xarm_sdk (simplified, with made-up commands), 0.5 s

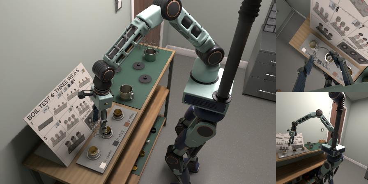R 406 470 153, 11 15 -98, 79 -61 -1, 68. Base. Camera -32 1083 1004, 28 -69 -67, -93 -38 0
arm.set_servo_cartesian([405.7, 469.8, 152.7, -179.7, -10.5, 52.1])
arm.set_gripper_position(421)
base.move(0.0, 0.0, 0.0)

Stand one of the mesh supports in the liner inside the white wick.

arm.set_servo_cartesian([406.7, 543.3, 106.1, -179.5, -11.2, 55.0])
arm.set_gripper_position(383)
